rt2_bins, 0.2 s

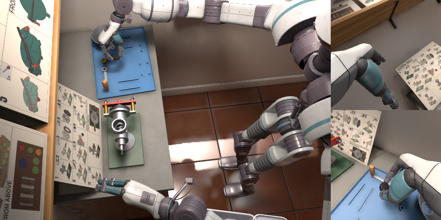R 732 -401 1000, -20 35 -92, 96 28 -10, 13, tips 21 34 153, 24 79 155, 9 55 79. L 695 301 1216, 60 -22 -77, -72 26 -64, 119, tips 21 14 152, 30 -130 154, 6 -130 154. Base. Camera 571 515 2225, -4 -44 -90, -100 8 0

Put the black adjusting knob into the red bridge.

0 126 147 132 148 143 113 255 128 128 128 128 128 128 128 128 128 128 128 128 128 128 128 0 128 128 128 128 128 128 128 128 128 128 128 128
